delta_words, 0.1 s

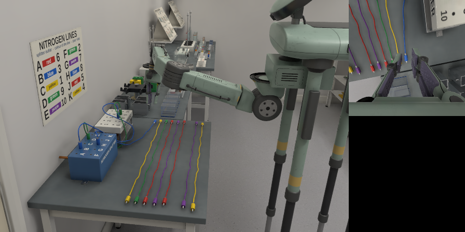R -106 544 1514, -10 98 -18, -94 -4 33, 22. Base. Camera 1443, 0 38 92, 100 -1 0

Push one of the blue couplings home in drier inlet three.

R right 8 down 26 away 23 tipaway 7 ccw 7 tipright 3 B500500500
